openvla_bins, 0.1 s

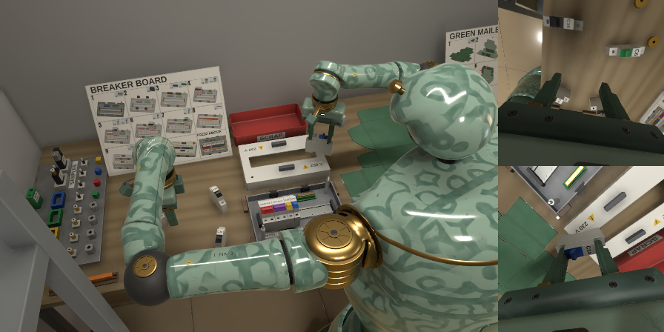R 211 -88 1139, 5 66 75, -95 -19 23, 44. L -199 114 1000, 5 67 74, -19 -72 66, 64. Base. Camera 1761, -5 -67 -74

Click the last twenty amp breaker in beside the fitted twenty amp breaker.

124 138 119 129 155 156 76 128 128 128 128 128 128 149 128 128 128
